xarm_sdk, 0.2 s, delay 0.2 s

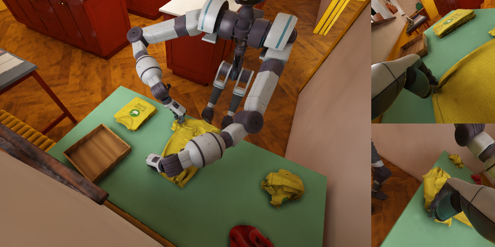R 501 -167 24, 1 1 -100, 0 100 1, 0, tips 21 43 155, 30 61 154, 5 65 155. L 849 -102 22, 1 -1 -100, 0 100 -1, 0, tips 22 -45 154, 30 -63 155, 6 -60 154. Base. Camera 1106 192 974, -51 -26 -82, -48 87 2
right.set_servo_cartesian([501.3, -166.6, 24.2, 179.6, 0.3, -180.0])
right.set_gripper_position(0)
right.move_thumb(20.9, 42.6, 155.0)
right.move_index(29.5, 61.5, 154.4)
right.move_middle(4.9, 64.7, 155.2)
left.set_servo_cartesian([849.3, -102.0, 21.8, -179.6, 0.3, -179.7])
left.set_gripper_position(0)
left.move_thumb(21.7, -45.4, 153.8)
left.move_index(30.5, -63.2, 155.1)
left.move_middle(6.3, -59.9, 154.3)
base.move(0.0, 0.0, 0.0)

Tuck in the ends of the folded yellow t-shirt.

right.set_servo_cartesian([501.5, -164.6, 60.4, 179.6, 0.4, -180.0])
right.move_thumb(23.3, 65.7, 148.0)
right.move_index(29.0, 53.0, 150.6)
right.move_middle(5.8, 58.0, 152.1)
left.set_servo_cartesian([849.1, -98.1, 31.0, -180.0, 0.1, -179.7])
left.move_thumb(22.5, -62.7, 147.9)
left.move_index(29.1, -51.0, 151.0)
left.move_middle(6.6, -56.2, 152.4)
